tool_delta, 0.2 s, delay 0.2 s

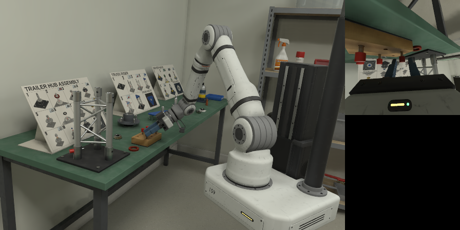R -90 426 1260, -80 57 -19, 24 1 -97, 31. Base. Camera 490, 2 26 97, 100 -7 0

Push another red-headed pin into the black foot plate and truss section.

R500500500500500500469 B500500500
